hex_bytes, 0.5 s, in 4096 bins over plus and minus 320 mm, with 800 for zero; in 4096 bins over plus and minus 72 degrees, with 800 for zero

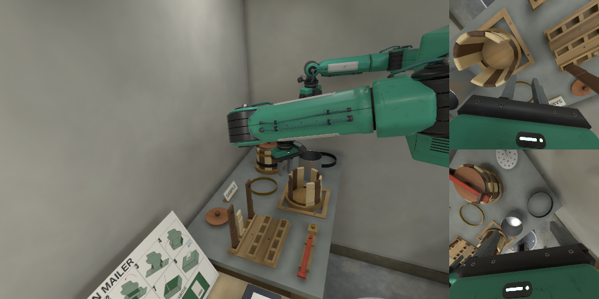R 408 428 1256, 0 100 1, 86 -1 50, 110. L 199 584 913, -1 100 0, -93 -1 -38, 34. Base. Camera 770, -5 44 90, 99 11 0

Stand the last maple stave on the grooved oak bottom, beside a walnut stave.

7FF7FD7FF8008008000008A7A6873E7FF80B2DCB16800800800
